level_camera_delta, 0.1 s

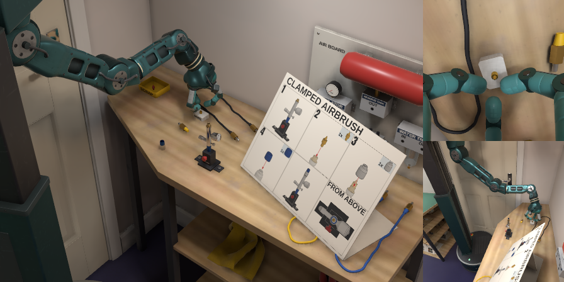R -45 1133 1560, 0 100 0, -100 0 -2, 18, tips 0 -17 136, 15 9 137, -15 9 137. Camera 1171, -1 63 77, 100 1 0

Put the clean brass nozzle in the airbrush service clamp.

R501504499500500500501t500500500i500500500m500500500
